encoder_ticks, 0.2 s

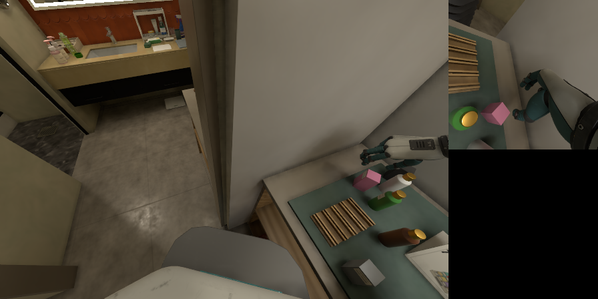R joints 29 61 93 97 -95 -71, 463 -434 164, 22 -2 -98, 17 99 2, 56, tips 15 11 124, 24 82 126, 6 82 125, -10 40 66, -22 40 59. Torso joints 320. Base. Camera 94 10 594, 61 13 -78, 20 -98 -1
2383,2744,3111,3150,966,1240,56,15,11,124,24,82,126,6,82,125,-10,40,66,-22,40,59,320,0,0,2048

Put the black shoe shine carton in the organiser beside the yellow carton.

2424,2715,3054,3106,939,1217,56,15,11,124,24,82,126,6,82,125,-10,40,66,-21,40,59,320,0,0,2048
